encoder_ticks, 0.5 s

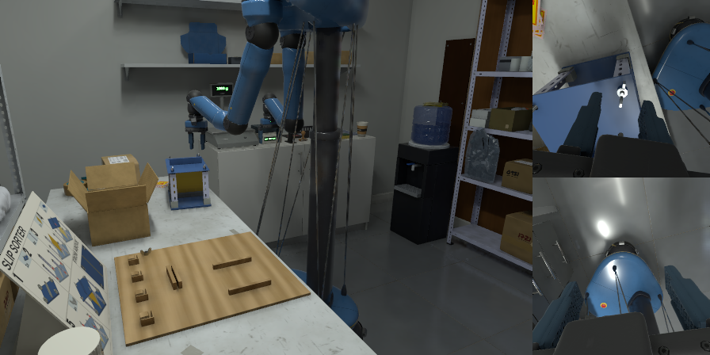R joints 52 -9 121 0 -112 0, 260 -443 187, 0 0 -100, -78 -62 0, 94. L joints -32 21 89 0 -110 -47, 490 -38 219, 2 -1 -100, -98 -19 -1, 44. Torso joints 774. Base. Camera -352 1504 573, 30 -91 -28, -95 -31 0
2635,1948,3426,2047,770,2047,94,1688,2292,3065,2049,801,1508,44,774,0,0,2048

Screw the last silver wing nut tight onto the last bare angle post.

2635,1948,3426,2047,771,2047,94,1779,2175,3280,2051,769,1602,34,774,0,0,2048
